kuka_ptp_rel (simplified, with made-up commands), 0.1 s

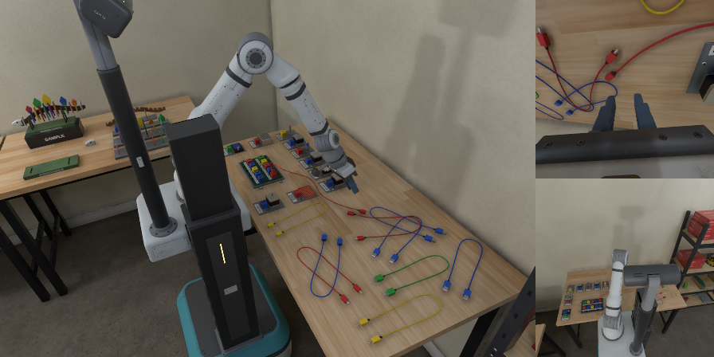R joints 110 34 118 -59 5 38, -150 -519 91, -22 -38 -90, 98 -6 -21, 27. Torso joints 497. Base. Camera -989 101 910, 76 -27 -60, -38 -92 -7

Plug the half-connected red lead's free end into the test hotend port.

PTP_REL {A1 1.88, A2 1.41, A3 -1.75, A4 -1.39, A5 -2.82, A6 3.34}
